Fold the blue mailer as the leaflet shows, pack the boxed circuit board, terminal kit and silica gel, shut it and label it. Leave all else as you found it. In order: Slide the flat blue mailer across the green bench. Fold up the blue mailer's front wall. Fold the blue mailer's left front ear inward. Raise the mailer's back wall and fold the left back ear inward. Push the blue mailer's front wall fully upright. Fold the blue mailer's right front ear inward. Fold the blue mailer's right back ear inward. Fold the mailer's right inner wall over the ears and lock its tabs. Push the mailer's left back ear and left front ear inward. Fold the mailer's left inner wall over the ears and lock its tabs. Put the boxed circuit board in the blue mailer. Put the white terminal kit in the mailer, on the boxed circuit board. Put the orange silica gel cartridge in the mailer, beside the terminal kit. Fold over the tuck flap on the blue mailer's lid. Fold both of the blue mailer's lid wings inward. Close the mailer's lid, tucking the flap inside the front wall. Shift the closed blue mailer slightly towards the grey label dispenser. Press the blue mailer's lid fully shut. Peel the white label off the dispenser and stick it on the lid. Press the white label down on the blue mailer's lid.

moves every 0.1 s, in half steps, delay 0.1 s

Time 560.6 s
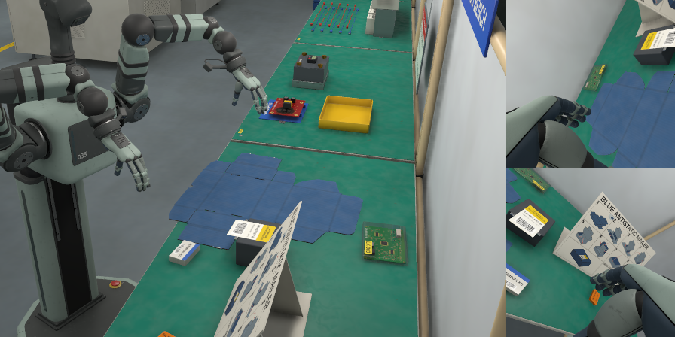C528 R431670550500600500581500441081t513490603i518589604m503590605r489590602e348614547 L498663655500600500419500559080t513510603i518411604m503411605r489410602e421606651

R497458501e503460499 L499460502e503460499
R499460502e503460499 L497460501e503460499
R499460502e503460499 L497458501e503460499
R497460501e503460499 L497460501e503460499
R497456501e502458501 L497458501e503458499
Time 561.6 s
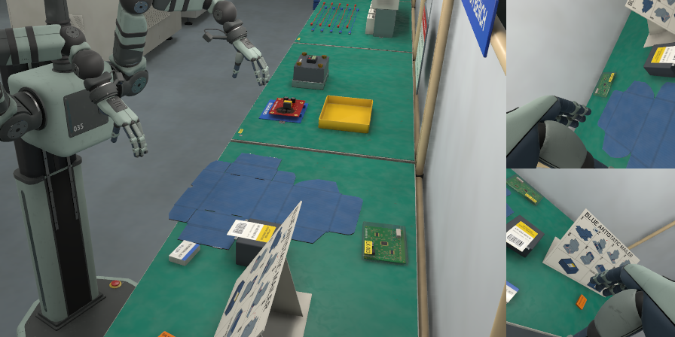C528 R431648550500600499581500441081t513490603i518589604m503590605r489590602e348592547 L498641654500600500419500559080t513510603i518411604m503411605r489410602e421583651

R497458501e503458499 L497458501e503460499
R499458502e503458499 L497458501e503458499
R499458502e503458499 L497458501e503458499
R497458501e503458499 L497456501e503458499
R496456503e503458499 L496456503e502458501
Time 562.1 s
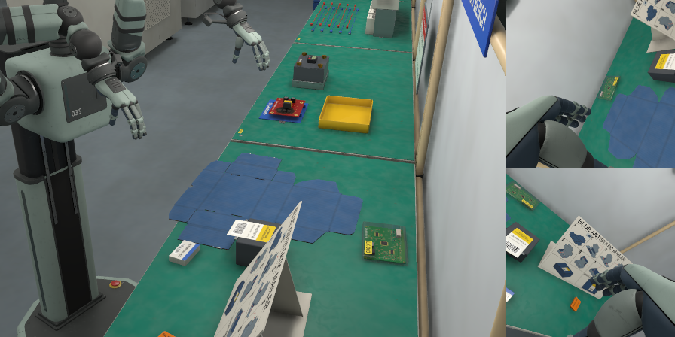C528 R431637550500600499581500441081t513490603i518589604m503590605r489590602e348580547 L498630654499600500419499559080t513510603i518411604m503411605r489410602e421572651

R496454503e503458499 L498456504e502458501
R497454501e502458501 L499456502e502458501
R499458502e503460499 L497458501e503460499
R499460502e503460499 L497458501e503460499
R497460501e503460499 L497460501e504460497
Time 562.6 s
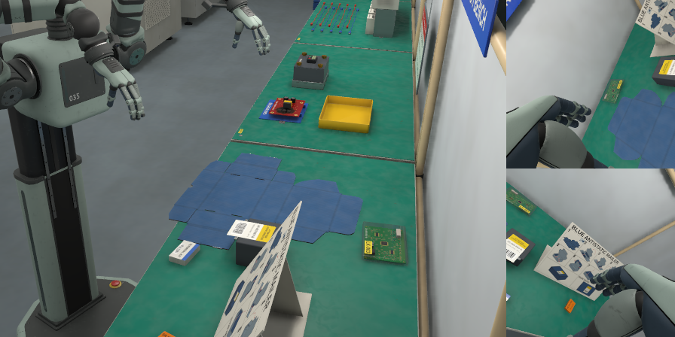C528 R431625550500600500581500441081t513490603i518589604m503590605r489590602e348569547 L498618654500600500419500559080t513510603i518411604m503411605r489410602e421560651

R497464501e504460497 L499464502e504460495
R497472501e504466495 L497472501e506466496
R497482501e504478497 L497482501e504478497
hold
hold
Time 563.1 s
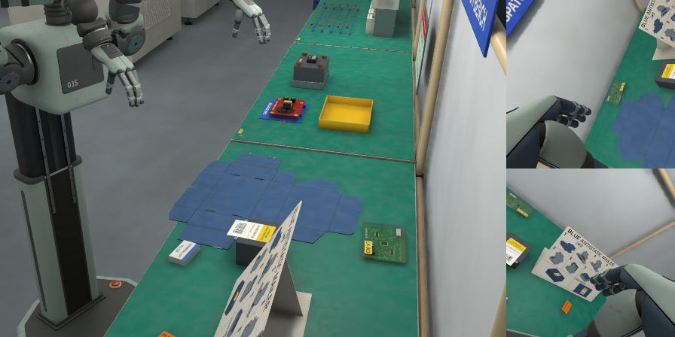C528 R431619550500600499581500441081t513490603i518589604m503590605r489590602e348562546 L498612654500600500419500559080t513510603i518411604m503411605r489410602e421553651

hold
hold
hold
B499503507
B497510520
B494519537
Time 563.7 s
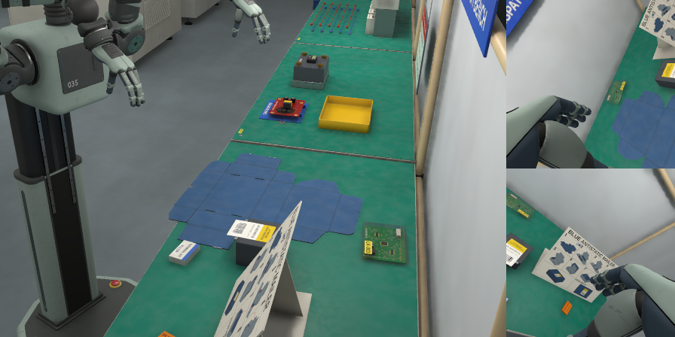C528 R433620552500600500582500443081t513490603i518589604m503590605r489590602e351562548 L498612658500600501418499557080t513510603i518411604m503411605r489410602e422553654

B491526552
B489531563
L502500514 B488534568
B488534569
B489532566
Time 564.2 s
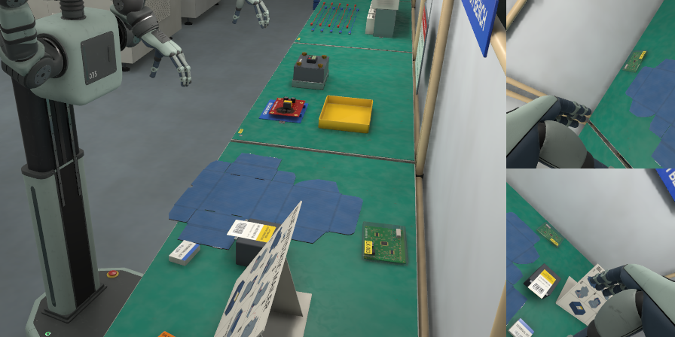C528 R458619590500600499593500463081t513490603i518589604m503590605r489590602e377562565 L497613708499600500407499537080t513510603i518411604m503411605r489410602e422553685

B490528558
B492522546
B495514531
B498506514
hold
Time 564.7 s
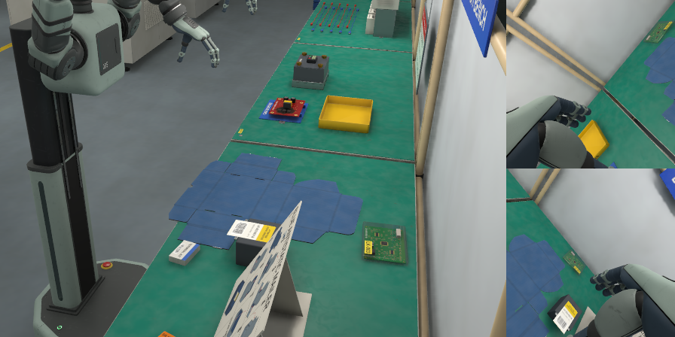C528 R467619616500600499597500477081t513490603i518589604m503590605r489590602e392562579 L488612739500600499403500522080t513510603i518411604m503411605r489410602e419553704

R498500490
hold
hold
hold
hold
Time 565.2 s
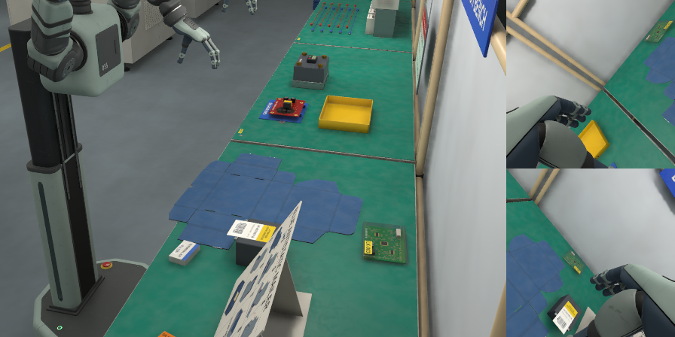C528 R467619614500600500597500477081t513490603i518589604m503590605r489590602e392562579 L488612736499600500403499523080t513510603i518411604m503411605r489410602e419553703

hold
hold
hold
R497548483498496513500t500503501i500497501m500497500r500497500 L502542481497512507500t500497501i500503501m500503500r500503500
R498596472499492526500t500505501i500495501m500495500r500495500 L508588469493524514500t500496501i500505501m500505500r500505500
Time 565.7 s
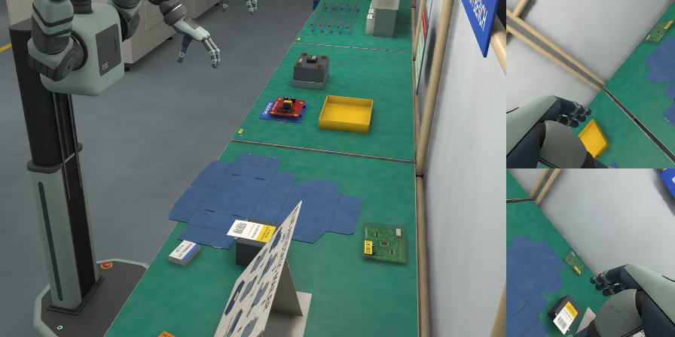C528 R466623613497600499598503478081t513490603i518588604m503589605r489589602e393563578 L488615735498600499403498526080t513510603i518412604m503411605r489411602e421554704

R503620466501492531500m500495500r500495500 L514608462490528517500t500495501m500505500r500505500
R505620462502492528500t500505500i500495500m500495500r500495500 L516608461489526515500t500495500i500505500m500505500r500505500
R498618463502492523500t500505500i500495500m500495500r500495500e542556471 L512606461486524511500t500495500i500505500m500505500r500505500
R493616463504494520500t500505500i500495500m500495500r500495500 L506604461483520507500t500495500i500505500m500505500r500505500
R491614463506498516500t500506500i500495500m500495500r500495500 L505602462480516504500t500495500i500505500m500505500r500505500
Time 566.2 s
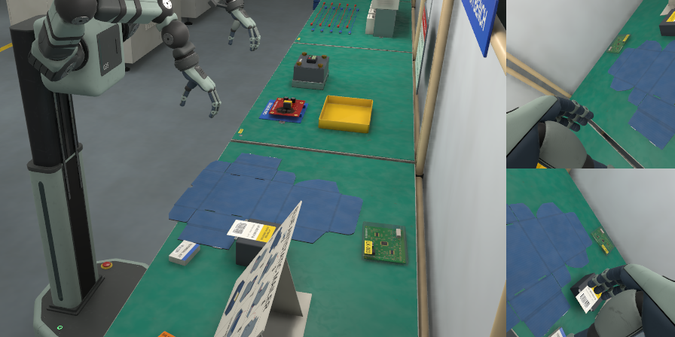C528 R466655604472596500595527485069t513499604i518579605m503581605r490581602e404576571 L492644724484598490413491548069t513501604i518421605m503419605r490419602e438562711

R493616463506500512500t500505500i500495500m500495500r500495500 L506604463479512501500t500495500i500505500m500505500r500505500e562548543
R497616465505500509500t500505500i500495500m500495500r500495500 L509604462480508499500t500495500i500505500m500505500r500505500e559554544
R498618463504500506500t500505500i500495500m500495500r500495500 L509606462479504497500t500495500i500505500m500505500r500505500
R496618463503502504500t500505500i500495500m500495500r500495500 L508606464478498494500t500495500i500505500m500505500r500505500
R499614464501504498500t500505500i500495500m500495500r500495500 L508604464478494494500t500495500i500505500m500505500r500505500
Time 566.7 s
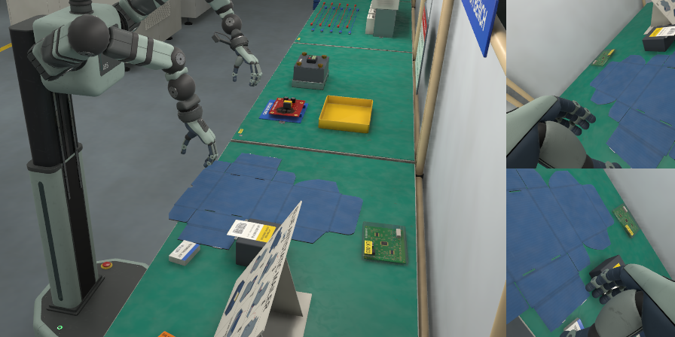C528 R465687594464593504592536486053t513506604i518571605m503573605r490573602e411593565 L495672713483595472416501554053t513494604i518429605m504427605r490427602e454578722

R520596472499504488500t500505500i500495500m500495500r500495500 L506602463483490494500t500495500i500505500m500505500r500505500
R548578483496502480500t500505500i500495500m500495500r500495500e531562504 L508602464486486491500t500495500i500505500m500505500r500505500
R579556493494502471500t500505500i500495500m500495500r500495500 L517600464493484488500t500495500i500505500m500505500r500505500
R601542502493502463500t500504500i500495500m500495500r500495500 L532594466500482482500t500496500i500505500m500505500r500505500
R611534504490506460500t500504500i500495500m500495500r500495500 L553578468507480477500t500496500i500505500m500505500r500505500
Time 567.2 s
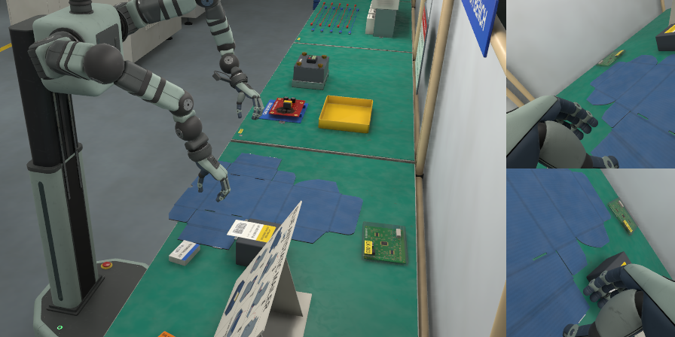C528 R481707590483599501597517483039t513513604i517564605m504565605r490565602e419607567 L500699703496592461411515543039t513487604i517436605m504435605r490435602e464600725

R612532507490508460500t500504500i500495500m500495500r500495500 L574564471514480471500t500496500i500505500m500505500r500505500
R612532507491512458500t500504500i500495500m500495500r500495500 L586554472521482470500t500496500i500505500m500505500r500505500
R612532507490516455500t500504500i500495500m500495500r500495500 L590550474527480471500t500496500i500505500m500505500r500505500
R614532508489520453500t500504500i500495500m500495500r500495500 L593546476529478472500t500496500i500505500m500505500r500505500
R607530509493522455500t500504500i500495500m500495500r500495500 L588542478527478475500t500496500i500505500m500505500r500505500
